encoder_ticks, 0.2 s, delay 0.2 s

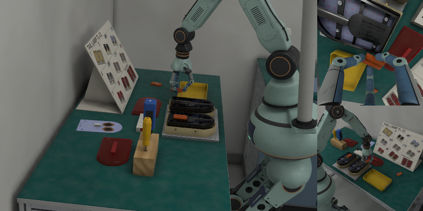R joints 21 23 118 5 32 -16, 383 -158 103, 0 -1 -100, 99 -16 1, 30, tips 0 -22 146, 21 11 146, -20 11 146. Torso joints 275. Base. Camera 321 1789 871, 7 -91 -40, -99 -10 6
2291,2305,3389,2102,2412,1865,30,0,-22,146,21,11,146,-20,11,146,275,0,0,2048

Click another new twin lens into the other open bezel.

2216,2267,3488,2096,2351,1845,15,0,-15,143,10,5,141,-9,6,141,275,0,0,2048
